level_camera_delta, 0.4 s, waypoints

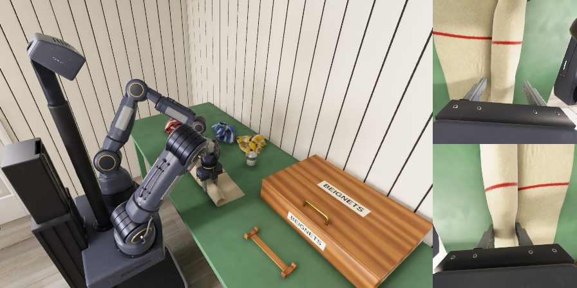R -34 764 809, 1 100 1, 85 -1 52, 44. L -119 747 954, -16 98 -10, -83 -19 -52, 80. Base. Camera 794, 0 55 84, 100 1 0

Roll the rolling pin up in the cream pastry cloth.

R503499502483500528495 L499501500516500474503 B500500500
